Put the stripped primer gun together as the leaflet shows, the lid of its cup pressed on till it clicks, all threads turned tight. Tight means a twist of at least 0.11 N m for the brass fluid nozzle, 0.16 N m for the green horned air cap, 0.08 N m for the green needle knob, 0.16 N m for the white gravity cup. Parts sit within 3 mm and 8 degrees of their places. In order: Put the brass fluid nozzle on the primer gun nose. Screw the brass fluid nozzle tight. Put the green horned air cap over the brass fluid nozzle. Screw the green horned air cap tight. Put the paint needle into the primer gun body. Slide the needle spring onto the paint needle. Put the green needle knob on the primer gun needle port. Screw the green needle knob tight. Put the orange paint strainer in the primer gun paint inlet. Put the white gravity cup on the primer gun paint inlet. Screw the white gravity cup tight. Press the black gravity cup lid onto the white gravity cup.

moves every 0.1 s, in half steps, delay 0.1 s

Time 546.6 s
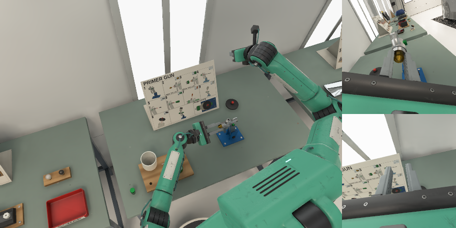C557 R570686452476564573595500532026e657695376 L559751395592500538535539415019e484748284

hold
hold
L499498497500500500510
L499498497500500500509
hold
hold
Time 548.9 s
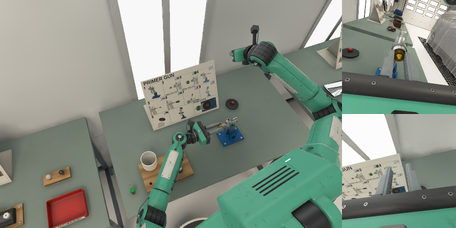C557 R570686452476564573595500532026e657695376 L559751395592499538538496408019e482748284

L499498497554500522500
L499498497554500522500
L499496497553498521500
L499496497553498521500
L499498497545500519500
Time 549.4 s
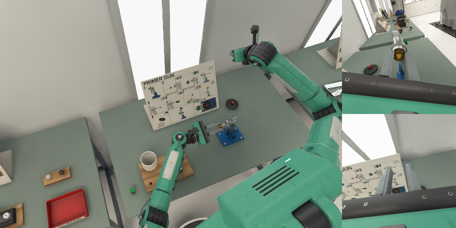C557 R570686452476564573595500532026e657695376 L559751395592500539534547419019e484749284

L499498497526500511500
hold
hold
L500496496500500500515
hold
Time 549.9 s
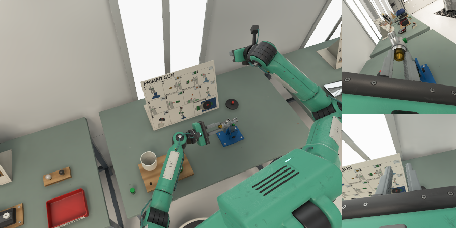C557 R570686452476564573595500532026e657695376 L559752395592500539531561427019e485749284

hold
L499498497
hold
hold
L494498494
L486498492
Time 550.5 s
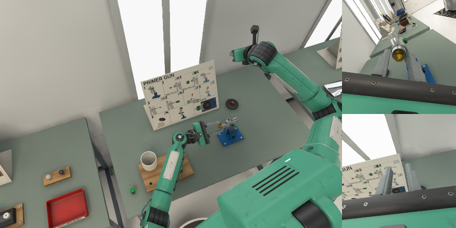C557 R570686452476564573595500532026e657695376 L559751395592500539531561427034e484749283

L477500487
L471500483499500502500
L461504475493500508500
L455508470489500515524e448500482
L451516465483500525500e429492482
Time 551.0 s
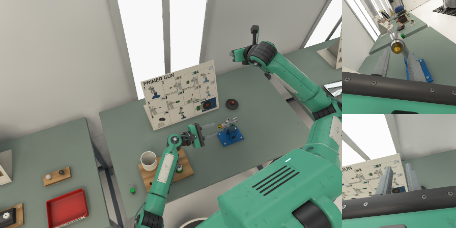C557 R570686452475564573595500532026e657695376 L550753390592507539527560425034e476750279

L452520459476498534500e411476490
L450524455471498543500e401462500
L447528451468496548500e403452509
L446528450467494550500e416448514
L447526448467494550500e433446519
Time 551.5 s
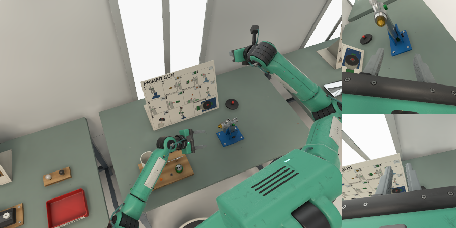C557 R570686452476564573595500532026e657695376 L537759379580550534510545411058e451741278

L445526447467492553500e447448525
L444526449468492551500
L442524448468490551500
L440522447470490552500
L443520446471490555500
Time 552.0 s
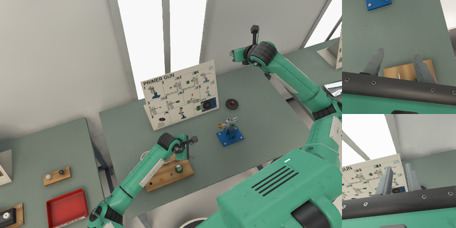C557 R570686452476564573595500532026e657695376 L522766365544588519503520402058e440728284

L443518446472488553500
L449514452475490548500
L457510459480492539500
L467506469486494531500
L478504478491496520500
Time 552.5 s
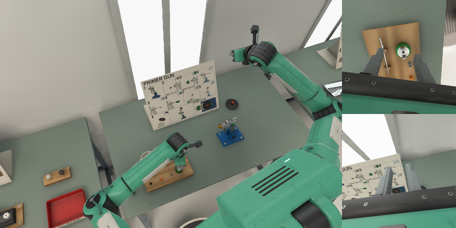C557 R570686452476564573595500532026e657695376 L509770355505600503508502400058e438720291

L491502488494498510500
hold
hold
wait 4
L500500496
hold
